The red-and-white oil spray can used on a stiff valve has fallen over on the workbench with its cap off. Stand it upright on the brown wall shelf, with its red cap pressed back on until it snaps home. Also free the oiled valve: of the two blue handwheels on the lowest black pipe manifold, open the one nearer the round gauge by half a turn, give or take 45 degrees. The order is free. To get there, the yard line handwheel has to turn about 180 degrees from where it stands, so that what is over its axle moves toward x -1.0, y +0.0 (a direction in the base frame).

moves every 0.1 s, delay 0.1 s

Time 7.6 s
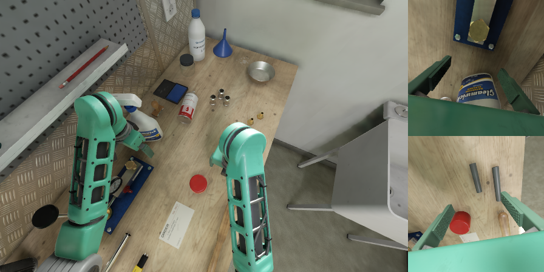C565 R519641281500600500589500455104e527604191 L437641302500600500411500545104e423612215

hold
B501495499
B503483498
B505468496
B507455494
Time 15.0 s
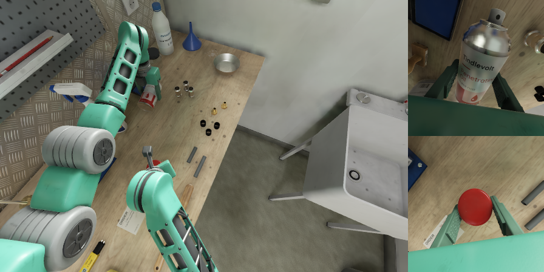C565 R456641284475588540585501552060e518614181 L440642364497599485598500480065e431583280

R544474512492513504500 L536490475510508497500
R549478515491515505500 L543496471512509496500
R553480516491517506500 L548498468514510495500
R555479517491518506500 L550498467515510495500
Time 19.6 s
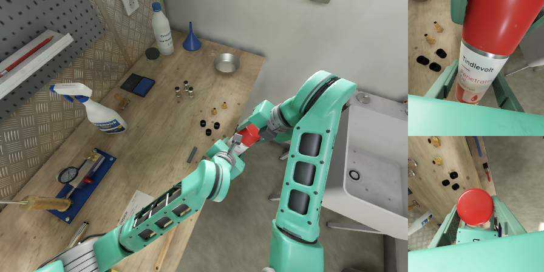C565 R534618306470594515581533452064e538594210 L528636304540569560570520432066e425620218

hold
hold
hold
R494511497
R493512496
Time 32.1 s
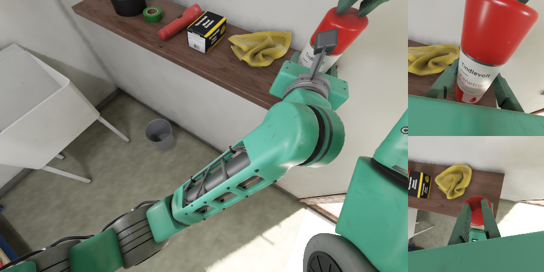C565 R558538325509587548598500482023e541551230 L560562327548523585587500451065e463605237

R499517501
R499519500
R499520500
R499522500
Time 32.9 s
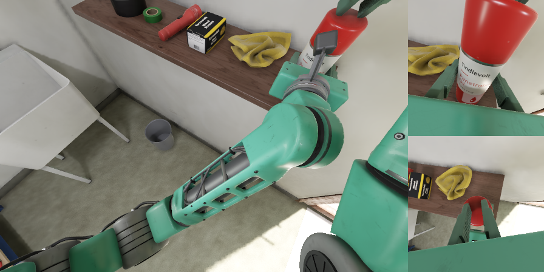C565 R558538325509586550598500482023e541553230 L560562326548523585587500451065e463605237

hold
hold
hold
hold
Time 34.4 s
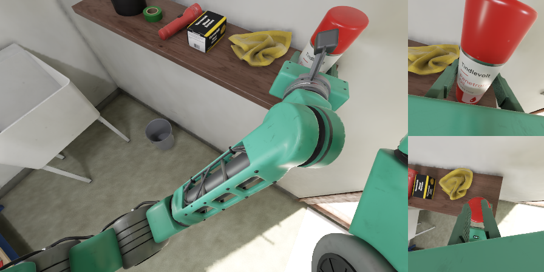C565 R558531325509586549598500482023e541546230 L560562326548523585587500451065e463605237

hold
hold
R504500492499500499500 L500500500500500500531
R508499482497501497500 L500498500
R515499466495502495500
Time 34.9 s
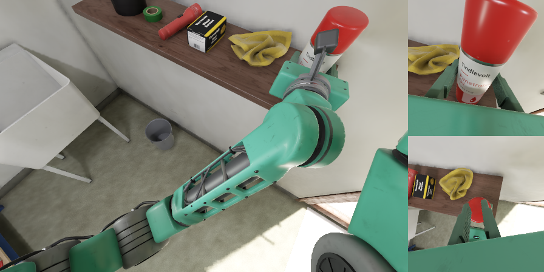C565 R559532324510587549598499482023e541546230 L560562326548523585587500451065e463605237

R521498455493503492500
R527500449492503491500
R531503451491503490540 L499499499
R539512459490503490540 L497499494
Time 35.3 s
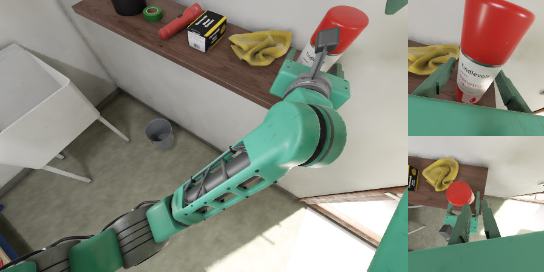C565 R566531309519589542597489479023e541545221 L560561326548523585587500450089e463605238

R546521469489504489540e507510486 L493499487e498501497
R550528476488504488540e506508496 L487498477e490507489
R550531479489504488540 L482498469
R548533478489504488540 L479496464
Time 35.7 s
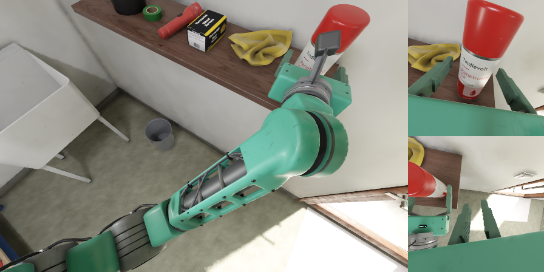C565 R583537295534590528593472478023e543547213 L558560321548523585587500450096e461605235

R545537475489504488540 L478498461
R540536474489504487540 L475501457
R537537472490504487538 L472506451
R534540468489505487500 L469512445
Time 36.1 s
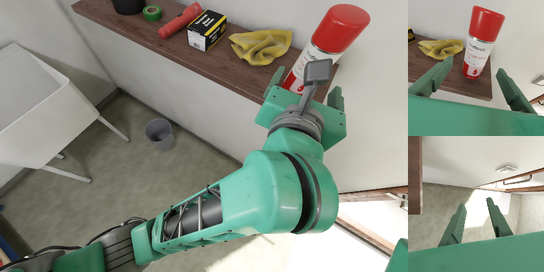C565 R601551286549586514586454479048e545558210 L549559306548523585587500450096e454610228

R530542465489505487500 L469516446
R526543463489504487500 L475515458
R522544462489504487500 L483511472
R517543461489504488500 L492505487
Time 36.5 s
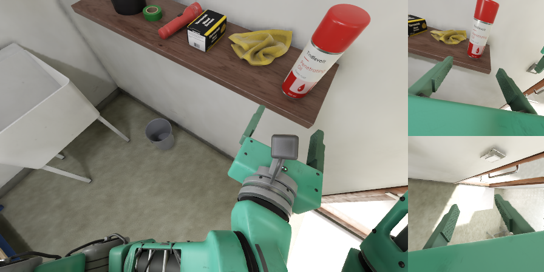C565 R613567273564577499575437482077e545575203 L537564286548523584587500450096e440616220

R513545459489504488500
R509546456489504488500
R506548454489505488500
R502549452489505488500
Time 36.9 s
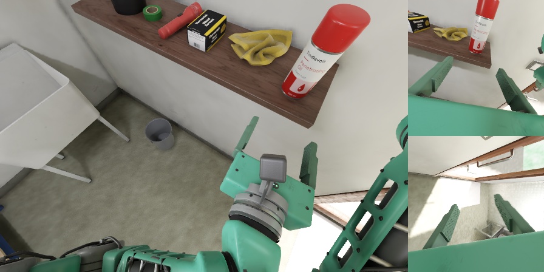C565 R619584257576564485563423488077e540592191 L535565283548523585587500450096e438617219

R498550451489504489500
R494550449490504489500
R492547450490504489500
R492537461492503491500
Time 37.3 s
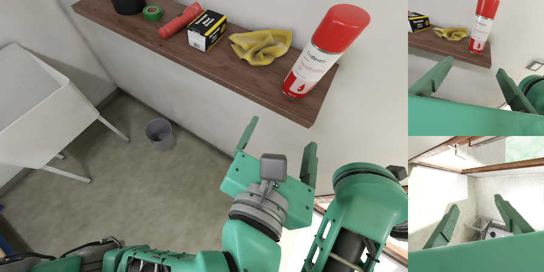C565 R619603238583548473549413497077e532605172 L535565283548523585587500450096e438617219

R494526474494503494500
R497513487
hold
R500500499500500500500
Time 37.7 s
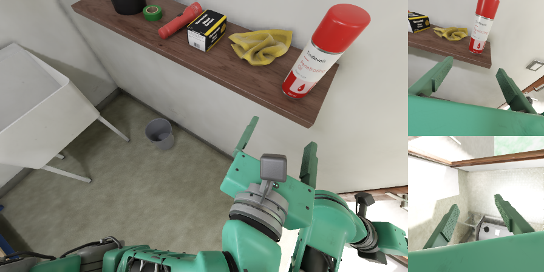C565 R616615226586538466541409503077e528609160 L535566283548523585587500451096e438617219

hold
hold
B500499499
B502497497
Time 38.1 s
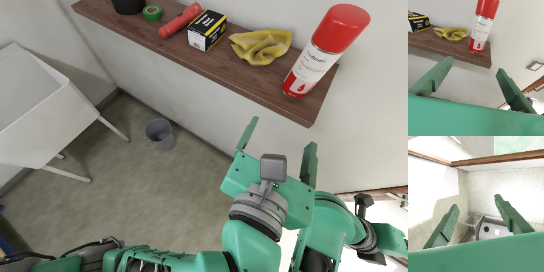C565 R616615225586537466541409503077e528609160 L535566283548523585587500451096e438617219

B504494493
B507490488
B509487484
B511483480
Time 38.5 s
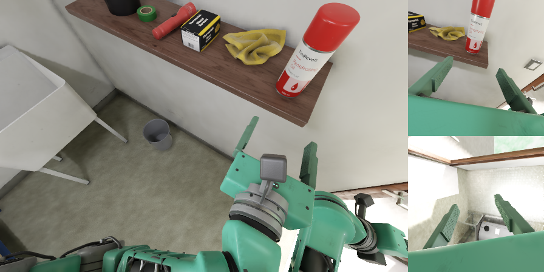C565 R616615225586538466541409503077e528609160 L535566283548523585587500451096e438617219

B512480476
B514476472
B516473469
B518470465
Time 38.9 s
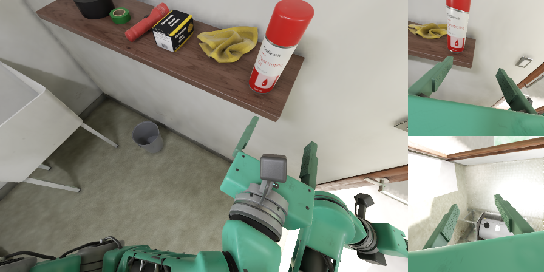C565 R616615225586538466541409503077e528609160 L535566283548523585587500451096e438617219

B520466461
B522463458
B524460454
B525458451
